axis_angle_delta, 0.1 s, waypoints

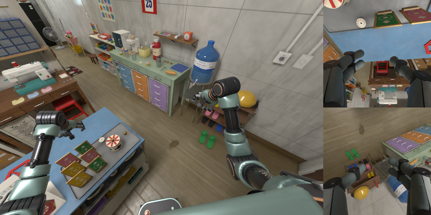R 560 -305 392, 50 0 -87, 75 50 43, 45, tips 0 -32 145, 12 30 146, -12 30 146. L 565 459 258, 33 21 -92, -53 85 0, 52, tips 0 35 146, 12 -34 147, -12 -34 147. Base. Camera 133 -10 853, 68 -10 -73, -15 -99 0

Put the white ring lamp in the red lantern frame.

right position: -0.1 -0.1 -0.1; rotation: -0.13 -0.70 0.70 0.3; gripper: 4.6; thumb: 0.0 0.0 0.0; index: 0.0 0.0 0.0; middle: 0.0 0.0 0.0
left position: 0.0 -0.1 0.0; rotation: -0.71 -0.06 0.70 0.8; gripper: 5.2; thumb: 0.0 0.0 0.0; index: 0.0 0.0 -0.1; middle: 0.0 0.0 -0.1
base: -0.1 0.7 -2.2
